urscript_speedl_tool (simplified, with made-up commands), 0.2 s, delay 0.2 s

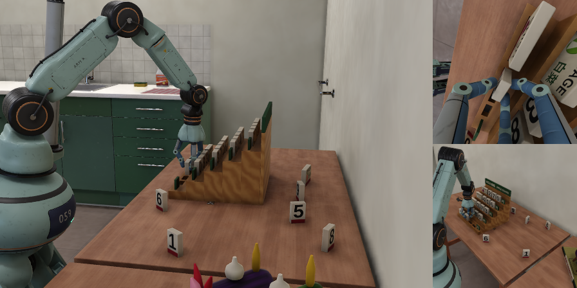R -90 451 1534, -6 100 3, 96 7 -26, 23, tips 0 -24 147, 14 9 146, -16 10 147. Base. Camera 1333, 0 24 97, 100 0 0

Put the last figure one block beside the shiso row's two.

speedl(in_tool([-0.006, -0.003, -0.079, 0.00, 0.00, 0.00]), a=5)
rq_move(174)
set_thumb([0.000, 0.011, 0.002])
set_index([0.000, 0.000, 0.000])
set_middle([0.010, -0.008, -0.001])
set_base([0.000, 0.000, 0.00])
